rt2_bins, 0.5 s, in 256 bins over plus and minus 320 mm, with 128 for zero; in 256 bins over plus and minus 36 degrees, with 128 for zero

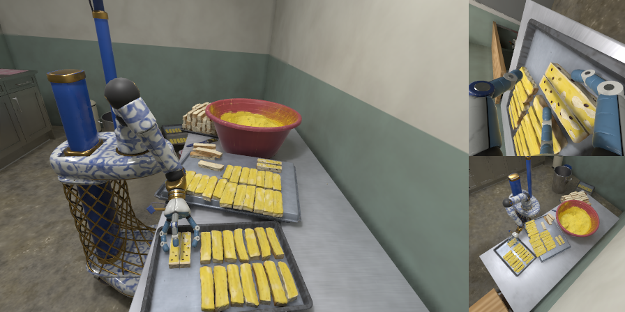R 340 -458 870, 17 -82 -55, 5 56 -83, 88, tips 0 -52 147, 45 26 146, -45 26 146. Base. Camera 455 -985 1489, 7 88 -47, 100 -4 7

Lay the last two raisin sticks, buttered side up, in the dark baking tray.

0 135 129 130 130 107 124 97 128 128 128 128 128 128 128 128 128 128 128 128
